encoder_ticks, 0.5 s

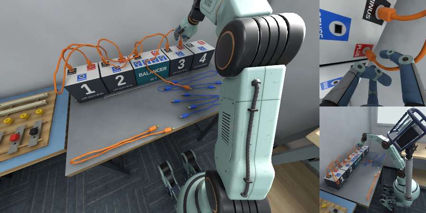R joints 25 20 59 18 54 -18, 674 -225 166, 58 -7 -81, 80 -16 58, 38, tips 0 28 102, 23 13 147, -23 14 147. Torso joints 34. Base. Camera 86 180 448, 54 -24 -81, -41 -91 0
2329,2281,2718,2256,2666,1846,38,0,28,102,23,13,147,-23,14,147,34,0,0,2048

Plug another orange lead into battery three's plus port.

2318,2339,2572,2198,2799,1874,38,0,28,102,23,12,147,-23,14,148,34,0,0,2048
